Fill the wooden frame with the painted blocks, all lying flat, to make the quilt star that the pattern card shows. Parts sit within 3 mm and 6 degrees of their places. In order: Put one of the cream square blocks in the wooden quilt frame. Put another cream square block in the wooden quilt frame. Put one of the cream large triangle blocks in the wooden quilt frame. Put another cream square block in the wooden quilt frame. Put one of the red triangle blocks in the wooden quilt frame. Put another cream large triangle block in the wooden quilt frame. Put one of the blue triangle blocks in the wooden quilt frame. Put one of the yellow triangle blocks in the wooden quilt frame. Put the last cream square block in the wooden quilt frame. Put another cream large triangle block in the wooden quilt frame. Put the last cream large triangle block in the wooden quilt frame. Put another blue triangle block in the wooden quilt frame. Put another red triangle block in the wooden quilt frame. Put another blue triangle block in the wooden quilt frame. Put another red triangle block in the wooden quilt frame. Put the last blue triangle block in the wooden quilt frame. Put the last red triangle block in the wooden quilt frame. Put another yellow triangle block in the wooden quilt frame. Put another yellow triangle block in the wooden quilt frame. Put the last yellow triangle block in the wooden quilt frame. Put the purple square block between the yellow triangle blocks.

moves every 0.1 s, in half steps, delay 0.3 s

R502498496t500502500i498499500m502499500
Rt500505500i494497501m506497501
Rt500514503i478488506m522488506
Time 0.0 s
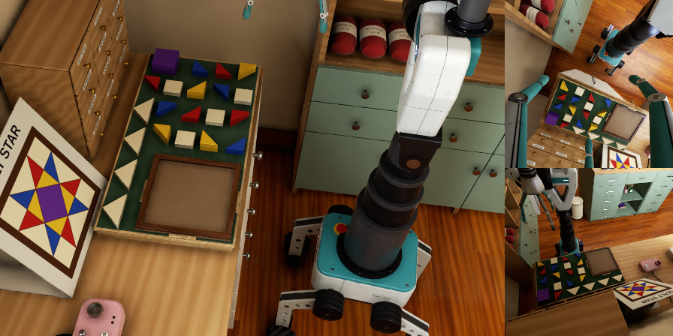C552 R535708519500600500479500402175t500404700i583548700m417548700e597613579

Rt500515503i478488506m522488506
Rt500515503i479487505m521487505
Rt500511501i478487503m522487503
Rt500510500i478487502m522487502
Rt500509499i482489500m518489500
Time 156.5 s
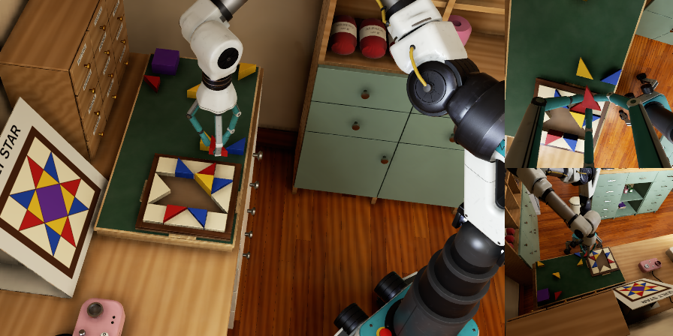C552 R498768466500600500593500464022t500482699i515509699m485508699e556654520

R501520428
Ri489493496m510496497
R501502485
hold
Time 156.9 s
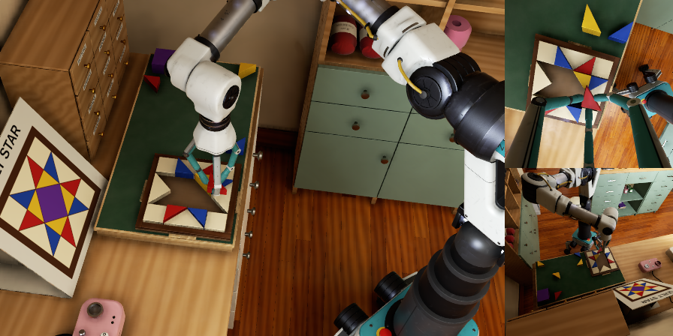C552 R498770441500600500593500464022t500482699i515509699m485508699e540675516

hold
hold
R504502497500502500500
R504508497
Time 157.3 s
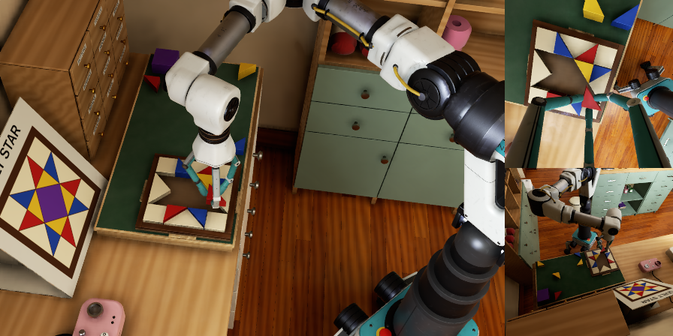C552 R498772436500600500593500463022t500482699i515508699m485509699e537686515

R504522497
R504532497
R505538498
R506534496
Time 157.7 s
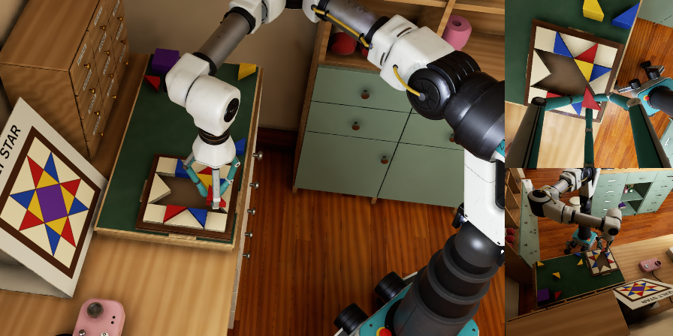C552 R498772436500600500593500463022t500482699i515508699m485509699e537687515

R507524494
R509512495t500506499i488494495
hold
hold
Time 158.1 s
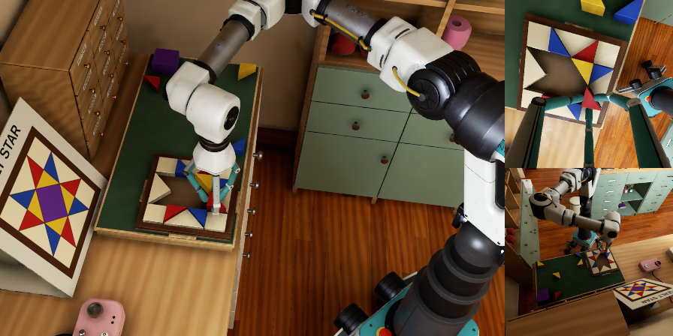C552 R498778436500600500593500462022t500482699i515508699m485509699e537691515

hold
hold
Rt500503499i494497498m505498499
Rt500501500i500500501m501500500
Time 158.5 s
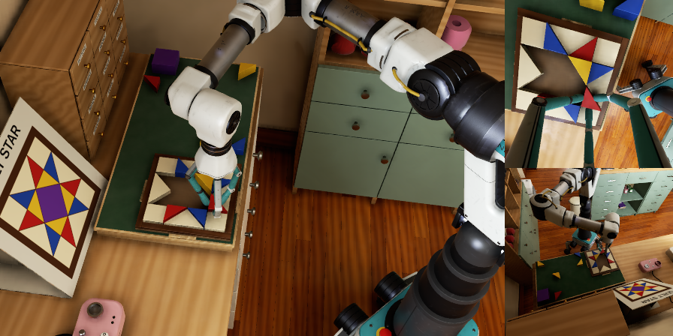C552 R499780436500600500593500463022t500482699i515508699m485508699e537692515

Rt500499500i501500500m499501500
Rt500498500i501501500m499501500
Rt500497500i502501500m498501500
Ri502501500m498501500
hold
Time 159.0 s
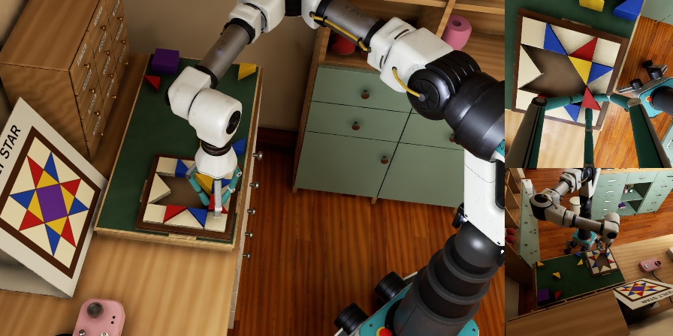C552 R499780436500600500593500463025t500480699i516509699m484509699e537692515

Ri502501500
R503490499
R503478499
R506462507500504500500i501501500m499501500
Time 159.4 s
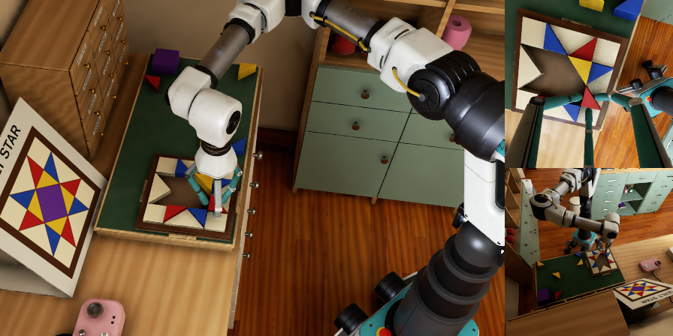C552 R499780436500600500593500463029t500478699i518510699m482510699e537692515

R509446522500508500500t500499500
R519446553500518500500m499501500
R530460591500530500500
R539478624500542500500i501500500m499500500
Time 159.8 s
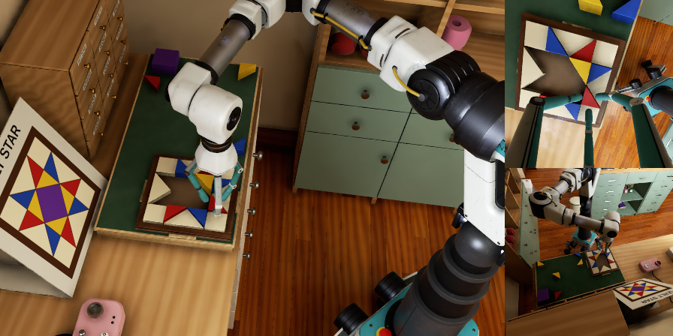C552 R499777436500600500592500462031t500478699i519511699m481511699e537689515

R543490644500548500500
R544498651500550500500
R545506652500550500500
R542516640500546500500
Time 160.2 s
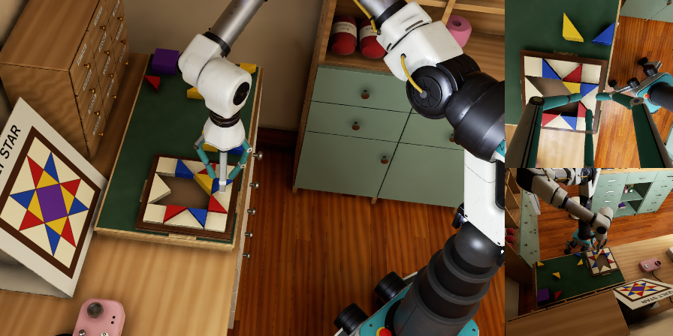C552 R503771450500600500585500448033t500477699i520511699m480511699e546662517

R536526616500538500500
R526528581500526500500
R515520547
hold
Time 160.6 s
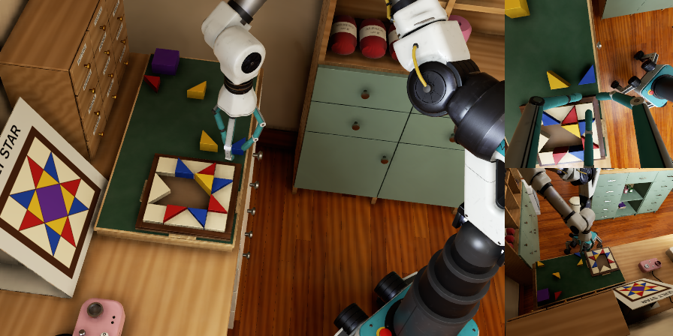C552 R510773473500600500569500428033t500477699i520511699m480511699e562646519

hold
hold
hold
hold
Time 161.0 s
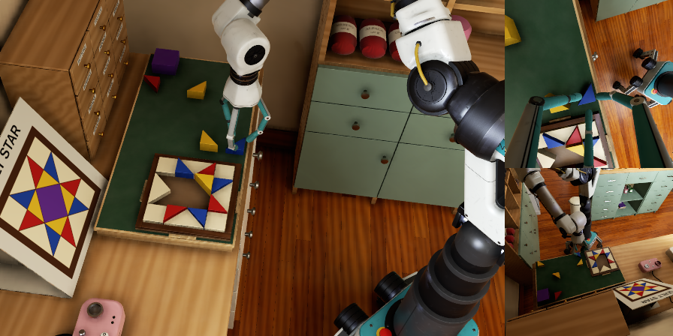C552 R512776481500600500563500422033t500477699i520511699m480511699e567644521

R503512499
R503526499500502500500
R503534499
R503530499
R503518499
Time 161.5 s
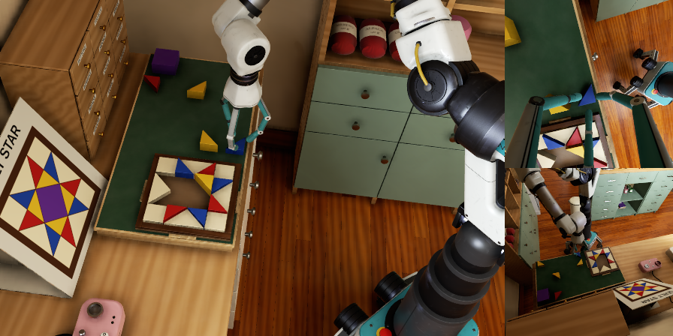C552 R512778481500600500563500422033t500477699i520511699m480511699e566645521

hold
hold
hold
hold
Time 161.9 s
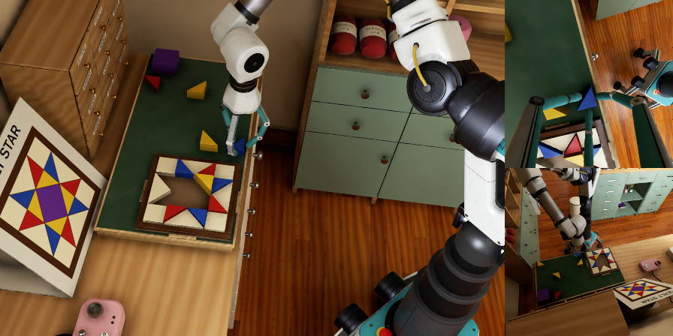C552 R512782481500600500562500422033t500477699i520511699m480511699e563647521

hold
hold
R504498500
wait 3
Rt500502500i498499500m502499500
Rt500505500i496498500m504498500
hold
Rt500504500i496498500m504498500
Rt500503499i496498499m504498499
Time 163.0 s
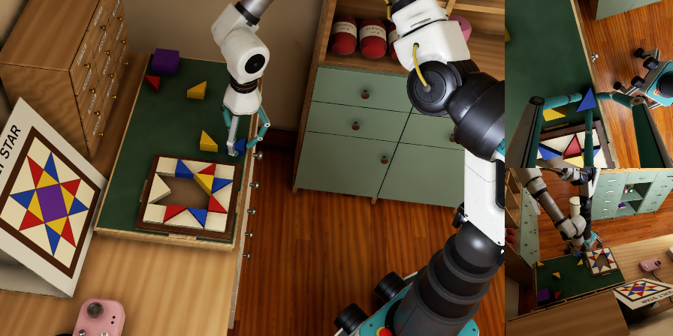C552 R512782481500600500562500422031t500478699i519511699m481511699e563647521

Rt500507498i491495497m509495497
R503494499t500508497i490494496m510494496
R503476499t500508498m510493497e513500506
R502456496m510494497
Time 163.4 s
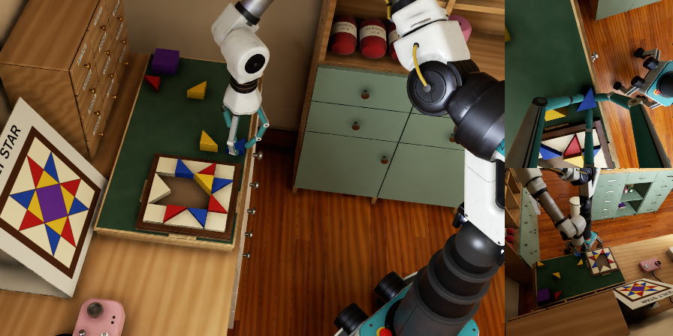C552 R512782481500600500562500422023t500482699i516509699m484509699e563647521

R491436487
R476428471
R447436444
R423454419
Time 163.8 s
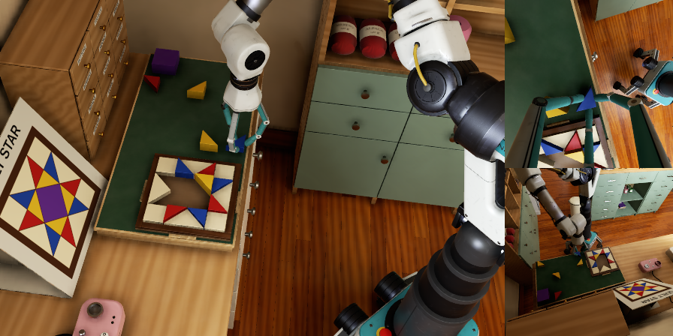C552 R512778481500600500562500422022t500483699i515509699m485509699e565646521

R406472400
R398486392e393584478
R396494389
R398496392
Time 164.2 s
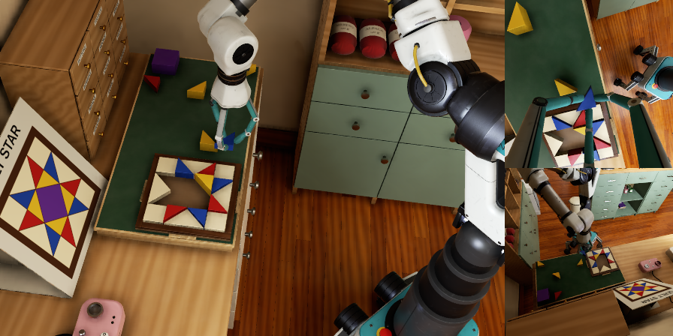C552 R501769470500600500562500422022t500483699i515509699m485509699e559647518

R411496407499500502500
R428496424
R442496440m509493497
R448498447e450524456
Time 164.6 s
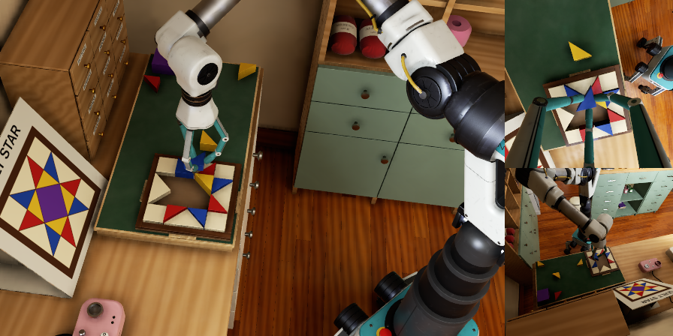C552 R487769456501600500562500422022t500483699i515509699m485509699e546659515

R450514447e448490438
R452530446
R467534458
R482522474
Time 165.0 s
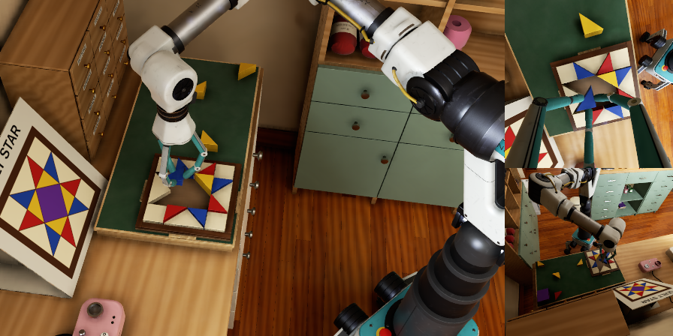C552 R476769445500600500562500422022t500483699i515509699m485509699e533669508

hold
hold
hold
hold
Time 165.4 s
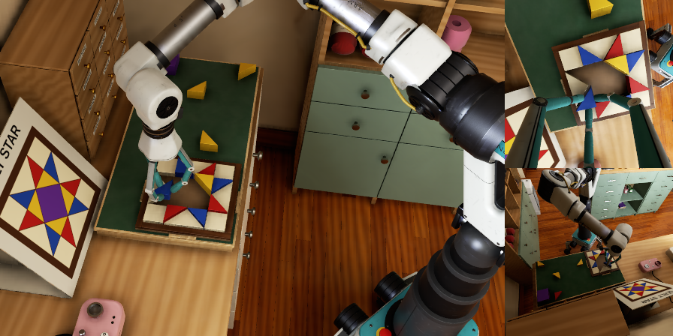C552 R471774440500600501562500422022t500483699i515509699m485509699e528667500

R503504499
R503510499500498500500i492494498
R503520499
R503526499
R501526498
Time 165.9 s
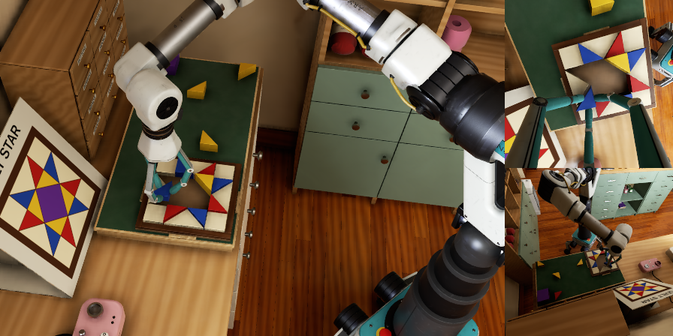C552 R471774440500600500562500422022t500483699i515509699m485509699e528667500

R500522500
R496514498
R495506497
hold
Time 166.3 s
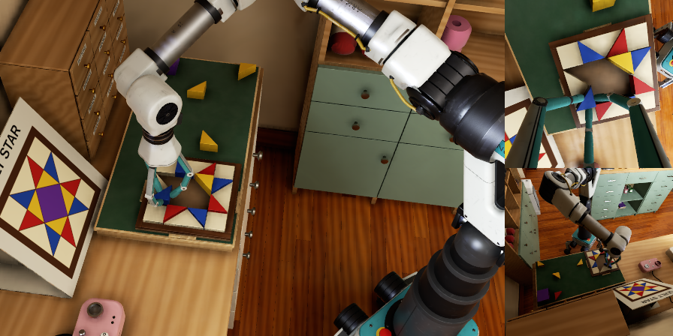C552 R471778440500600500563500422022t500483699i515508699m485509699e527667499

R499498497
hold
hold
hold
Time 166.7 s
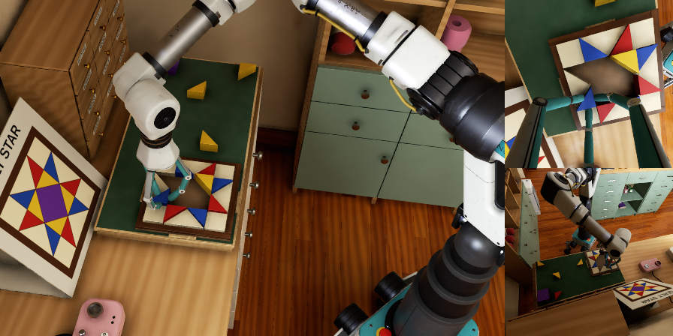C552 R469780439500600500563500422022t500483699i515508699m485509699e526668497

Rt500504499i496497499m504496499
Rt500501500i499500500m500500501
Rt500499500i501500500m499501500
Rt500498500i501501500m498501500
Rt500498500i502501500m498501500
Rt500497500i502501500m497501500
Rt500496500i502501500m496502500
